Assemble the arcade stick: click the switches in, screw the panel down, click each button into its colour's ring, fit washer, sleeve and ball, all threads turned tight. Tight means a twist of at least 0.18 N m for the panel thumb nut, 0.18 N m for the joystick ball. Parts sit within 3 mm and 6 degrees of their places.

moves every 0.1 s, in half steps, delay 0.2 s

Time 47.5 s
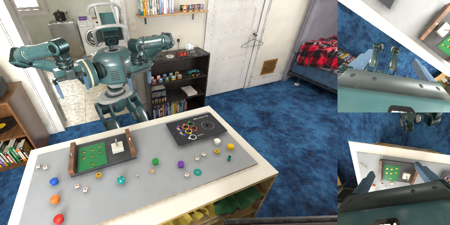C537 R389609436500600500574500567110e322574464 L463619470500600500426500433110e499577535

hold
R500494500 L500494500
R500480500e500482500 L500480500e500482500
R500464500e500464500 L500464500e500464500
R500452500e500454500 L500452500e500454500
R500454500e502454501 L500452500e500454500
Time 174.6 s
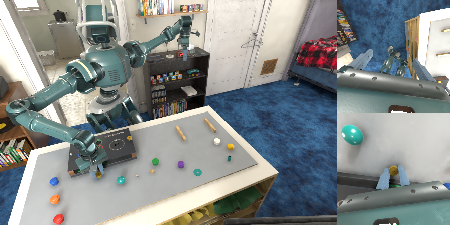C537 R421677369500600499427500431025e352607395 L528606547500600500497500400110e503583609

R500466500
R500458500
R498452502502496500500
R489452506502474502500
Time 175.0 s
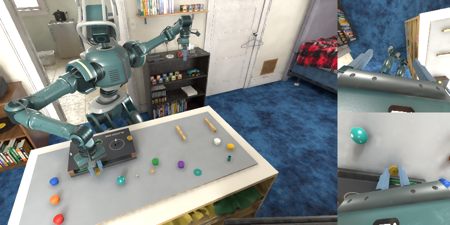C537 R421670369500600499427500432025e351606395 L528606547500600500497500400110e503583609

R476456512500448500500
R460470522500430500500
R449484528500422500500
R446492533500414500500e448482534 Le500500500
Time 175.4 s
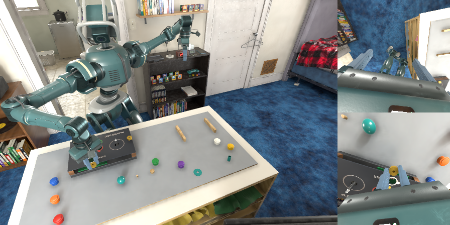C537 R419661370500600500441500419025e348604397 L528606547500600500497500400110e503583609

R444492533500406500500e445486537
R444492531500402500500
R444492531500398500500
R448494530500396500500
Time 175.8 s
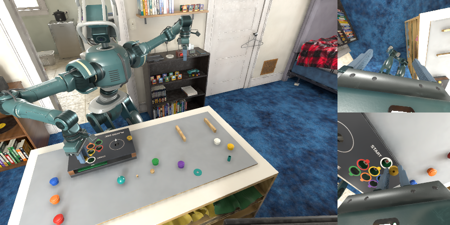C537 R406658377500600500508500400025e337600403 L528606547500600500497500400110e503583609

R451494528500394500500
R455496525500394502500
R458498523500396500500e467492539
R462500520500398500500e469496537
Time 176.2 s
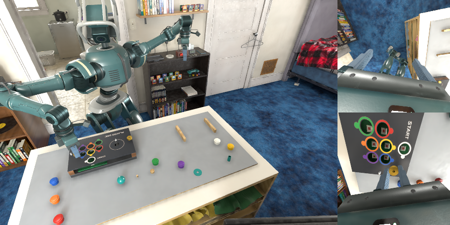C537 R395657383500600500574500432025e328595412 L528606547500600500497500400110e503583609

R466502519498402500500e476494534
R473504516500408500500e481494527
R478506512500416500500e486494522
R487510508500424500500e492496513
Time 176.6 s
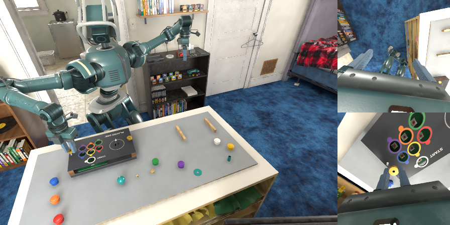C537 R388657388500600499600500498025e321594420 L528606547500600500497500400110e503584609

R493514505498436502500e495502505
R498512502500462502500
R500508500500486500500
hold
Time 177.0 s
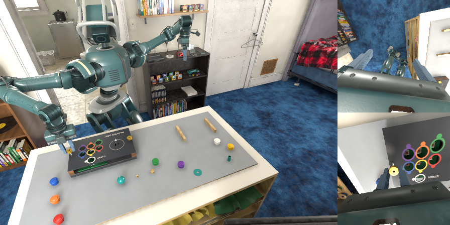C537 R385660389500600500588500547025e319593424 L528606547500600500497500400110e503583609

hold
R500500500500500500500
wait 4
R498498502
R495498505
R495502505
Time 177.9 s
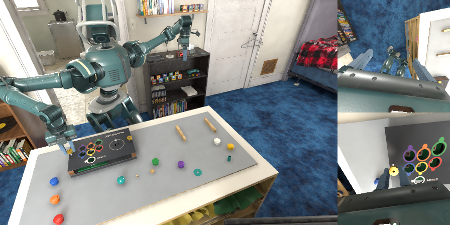C537 R385660389500600500587500549025e319593423 L528606547500600500497500400110e503583609

R497506504
R500510502
R500510500
R500510500
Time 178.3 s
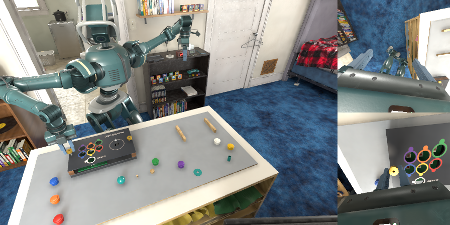C537 R384661390500600500587500549025e319593424 L528606547500600500497500400110e503583609

R500508500
R500508500
R500510500
R500510500
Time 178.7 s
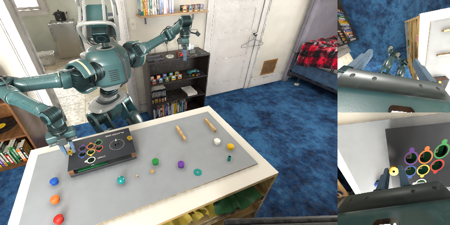C537 R384663390500600500587500549025e319593424 L528606547500600500497500400110e503583609

R500510500
R500500500
hold
hold
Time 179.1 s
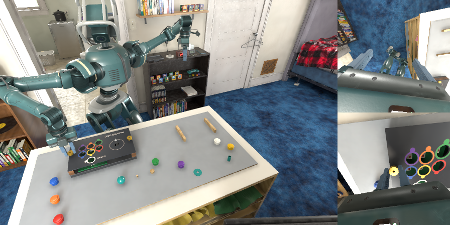C537 R384664390500600500587500549025e319593424 L528606547500600499497499400110e503583609

hold
hold
hold
R500500500500546500500
R500500500500592500500
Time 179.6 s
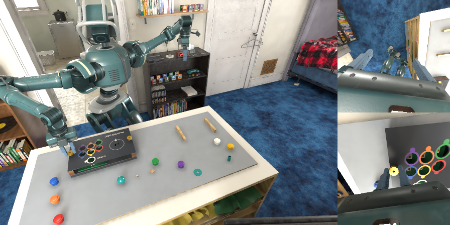C537 R384664390500600500587500549025e319593424 L528606547500600500497500400110e503583609

R500500500502614500500e500502498
R500500500502616498500
R500500500502616498500
R500500500500616500500e500502502
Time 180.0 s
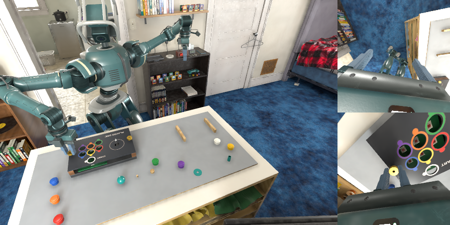C537 R385664390500600500599500488025e319592424 L528606547500600500497500400110e503583609

R500500500500616500500
R500500500502616500500
R500500500502616500500e500500498
R500500500502616500500
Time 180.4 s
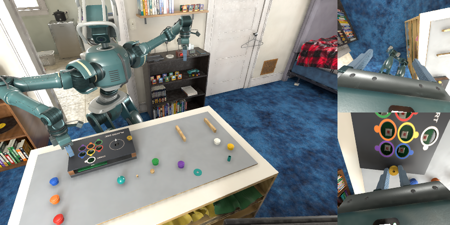C537 R385664390500600500558500419025e319593424 L528606547500600500497500400110e503584609

R500500502502616500500e500502500
R500500502502616500500
R500500502502616500500e500504500
R500500502502616500500
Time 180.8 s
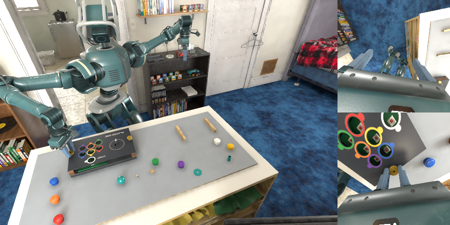C537 R385664390500600499478499402025e319592424 L528606547500600500498500400110e503583609

R500500502502616498500
R500500502502616498500e498502502
R500500502504616499500
R500500502504616499500
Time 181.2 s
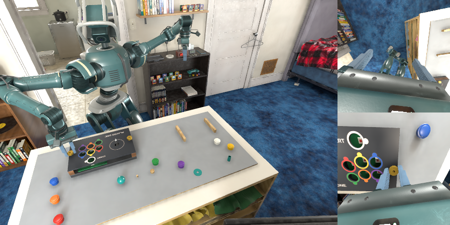C537 R385664390500600499413499451025e319592424 L528606546500600500497500400110e503583609

R500500502502616498500e502500500
R500500502502616500500
R500500502502616500500e498502502
R500500502502616500500
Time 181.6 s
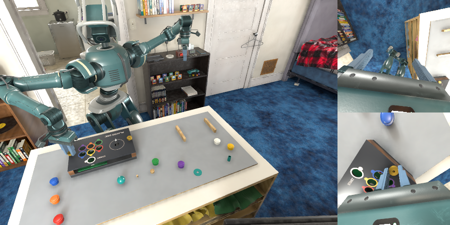C537 R384664390500600500405500531025e319592424 L528606547500600500498500400110e503583609

R500500502502614500500e498506500
R500500502502604500500
R502500502502566500500
hold
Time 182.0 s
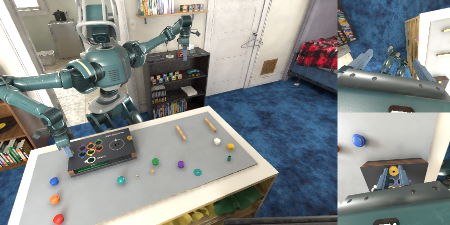C537 R384664390500600500458500591025e319592424 L528606546500600500497500400110e503583609

hold
hold
R500500502500500500510
hold
hold
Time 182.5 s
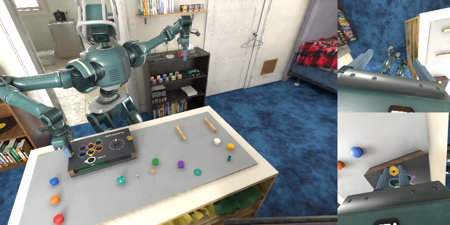C537 R384664390500600499477500597025e319592424 L528606547500600500497500400110e503583610

hold
R500500498500474500500
R502500498500430500500
R502500500500398500500e500502500
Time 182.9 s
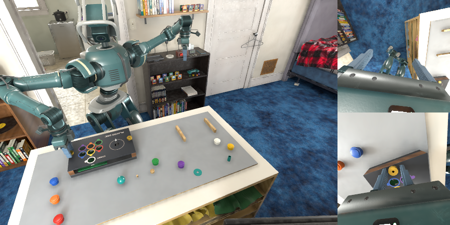C537 R384664390500600499477500597035e319592424 L528606547500600500497500400110e503583610

R500500500500386500500
R498500500500384500500e495506503
R498500500500384500500
R500500500498384500500
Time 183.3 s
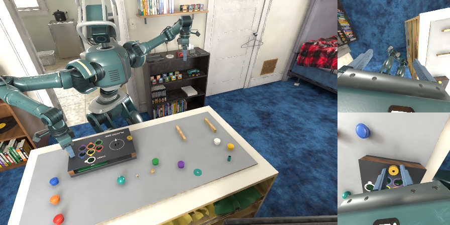C537 R385664390500600500424500565035e319592424 L528606547500600500497500400110e503583609

R500500500498384500500e500498502
R500500500498384500500
R500500500500384500500e500502500
R500500500500384500500
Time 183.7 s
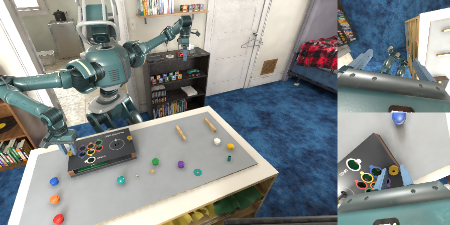C537 R384664390500600500401500487035e319592424 L528606547500600500497500400110e503583609

R500500500500384500500e498506500
R500500500500386500500
R500500500498386500500
R500500500498384500500e500500502
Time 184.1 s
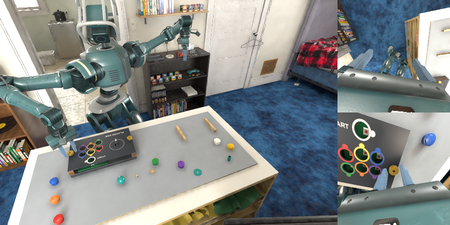C537 R384664390500600500435500424035e319593424 L528606547500600500497500400110e503583609

R500498500500384500500
R500500500500384500500
R500500500500384500500e500500500
R500500500498384500500
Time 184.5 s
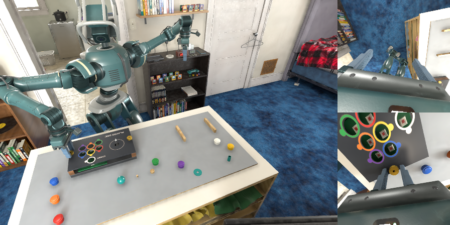C537 R384664390500600500522500402035e319593424 L528606547500600500498500400110e503583609

R500500500498384500500e500504500
R500500500500384500500
R502500500500384500500
R500500500500384500500e500502500
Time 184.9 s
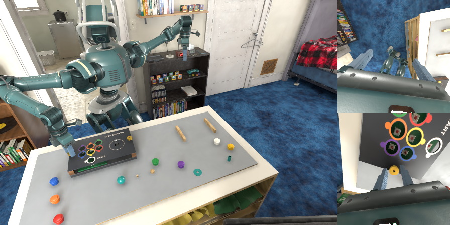C537 R384664390500600499587500451035e319592424 L528606547500600499497499400110e503583609

R500500500498384500500
R500500500498410500500
R500500500500454500500
hold
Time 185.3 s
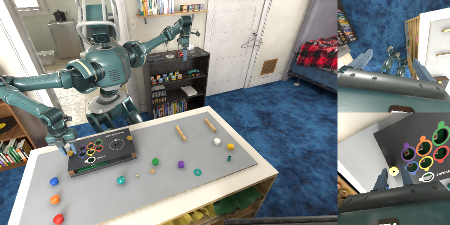C537 R384664390500600500595500532035e319592424 L528606547500600500498500400110e503583609

hold
R500500500500500500465
hold
hold
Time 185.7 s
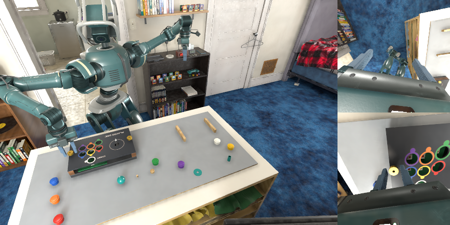C537 R385664390500600500586500551035e319592424 L528606547500600500497500400110e503583609

hold
hold
hold
R500500500500526500500e500504500
R500500500500570500500
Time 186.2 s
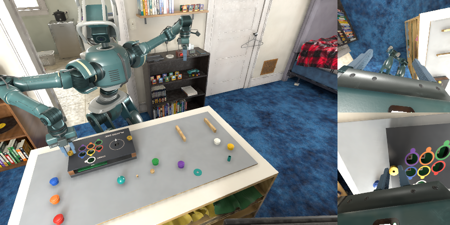C537 R384664390500600500586500551024e319592424 L528606547500600500497500400110e503583609

R500500500500602500500e500504500
R500500500502614500500
R500500500502616500500
R500500500502616500500e500500500
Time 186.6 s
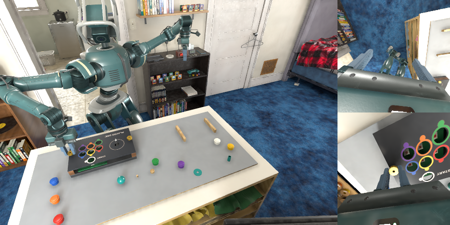C537 R384664390500600499599500511024e319592424 L528606547500600500497500400110e503583609

R500500500500616500500
R500500500500616500500e500502500
R500500500502616500500
R500500502502616500500e498506500
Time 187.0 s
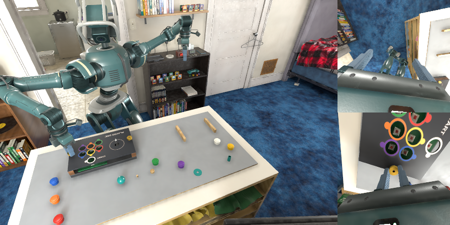C537 R385664390500600500575500434023e319592424 L528606547500600500498500400110e503584609

R500500502502616500500
R500500502502616500500
R500500502502616500500e500500500
R500500502502616500500
